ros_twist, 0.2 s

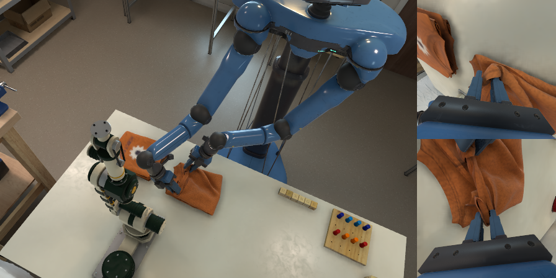R 600 -296 832, 0 59 -81, 0 81 59, 19. L 468 -287 822, 34 -42 -84, 0 89 -45, 22. Base. Camera 1089 -78 2103, -53 -12 -84, -36 93 9

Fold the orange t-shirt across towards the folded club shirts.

right_twist: {linear: {x: -0.002, y: -0.073, z: 0.092}, angular: {x: -0.03, y: -0.15, z: -0.09}}
right_gripper: {position: 0.019}
left_twist: {linear: {x: 0.000, y: -0.032, z: 0.075}, angular: {x: 0.05, y: 0.02, z: 0.00}}
left_gripper: {position: 0.022}
cmd_vel: {linear: {x: 0.000, y: 0.000}, angular: {z: 0.00}}
